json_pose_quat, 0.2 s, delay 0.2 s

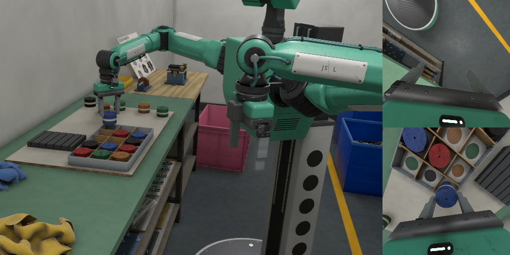R 535 -360 108, -1 0 -100, 95 31 -1, 56. L 356 466 268, 0 0 -100, 0 100 0, 110. Base. Camera 726 1153 594, -32 -89 -34, -95 32 5
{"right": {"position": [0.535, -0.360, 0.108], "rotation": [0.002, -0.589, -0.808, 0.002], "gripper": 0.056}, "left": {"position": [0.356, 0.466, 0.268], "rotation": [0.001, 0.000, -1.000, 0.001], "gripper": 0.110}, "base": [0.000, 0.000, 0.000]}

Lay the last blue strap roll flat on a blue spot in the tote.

{"right": {"position": [0.534, -0.359, 0.099], "rotation": [-0.001, -0.589, -0.808, 0.001], "gripper": 0.046}}
